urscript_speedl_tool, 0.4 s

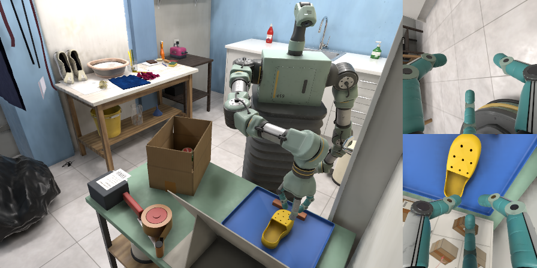R 297 615 590, 0 100 0, 66 0 -75, 32, tips 0 -24 147, 21 12 147, -21 12 147. L 752 1090 1449, 0 61 79, 85 42 -32, 80, tips 0 48 147, 41 -24 146, -42 -24 146. Base. Camera 1544, 1 50 87, 100 -1 0

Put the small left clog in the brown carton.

speedl(in_tool([-0.006, -0.010, 0.229, 0.00, 0.00, 0.14]), a=5) # right
rq_move(197) # right
set_thumb([0.000, 0.000, 0.000]) # right
set_index([0.000, 0.000, 0.000]) # right
set_middle([0.000, 0.000, 0.000]) # right
speedl(in_tool([0.000, 0.000, 0.000, 0.00, 0.00, 0.00]), a=5) # left
rq_move(111) # left
set_thumb([0.000, 0.000, 0.000]) # left
set_index([0.000, 0.000, 0.000]) # left
set_middle([0.000, 0.000, 0.000]) # left
set_base([0.000, 0.000, 0.000])
